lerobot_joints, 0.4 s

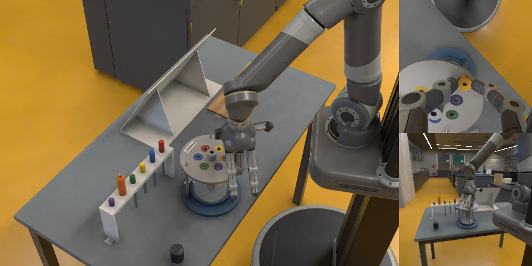R joints 24 5 52 133 -19 52 -92, 384 162 207, 0 0 -100, -35 94 0, 21, tips 0 -24 176, 30 125 157, 0 20 178, -30 125 157. Torso joints 750. Base. Camera 291 1197 1431, 13 -67 -73, -98 -19 0
{"j1.pos": 24.3, "j2.pos": 5.3, "j3.pos": 52.3, "j4.pos": 132.8, "j5.pos": -19.4, "j6.pos": 51.5, "j7.pos": -91.9, "grip.pos": 14, "thumb_x.pos": 0.0, "thumb_y.pos": -24.5, "thumb_z.pos": 176.1, "index_x.pos": 30.3, "index_y.pos": 125.2, "index_z.pos": 156.6, "middle_x.pos": 0.0, "middle_y.pos": 19.5, "middle_z.pos": 177.9, "ring_x.pos": -30.3, "ring_y.pos": 125.0, "ring_z.pos": 156.7, "t1.pos": 749.6, "forward.pos": 0.0, "left.pos": 0.0, "turn_left.pos": 0.0}

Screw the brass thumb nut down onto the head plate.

{"j1.pos": 19.4, "j2.pos": 5.0, "j3.pos": 47.1, "j4.pos": 132.6, "j5.pos": -18.6, "j6.pos": 51.4, "j7.pos": -48.2, "grip.pos": 4, "thumb_x.pos": 0.0, "thumb_y.pos": -13.8, "thumb_z.pos": 172.6, "index_x.pos": 30.3, "index_y.pos": 128.1, "index_z.pos": 153.5, "middle_x.pos": 0.0, "middle_y.pos": 6.8, "middle_z.pos": 173.8, "ring_x.pos": -30.3, "ring_y.pos": 127.6, "ring_z.pos": 154.0, "t1.pos": 749.6, "forward.pos": 0.0, "left.pos": 0.0, "turn_left.pos": 0.0}
